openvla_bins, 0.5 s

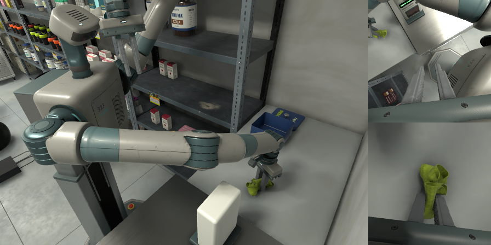R 330 277 966, 4 81 59, -40 -53 75, 16. L -169 -171 745, 16 91 37, -89 30 -34, 25. Base. Camera 819, -5 -81 -59

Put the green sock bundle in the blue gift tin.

127 114 118 128 128 128 16 128 128 128 128 128 128 49 128 128 128
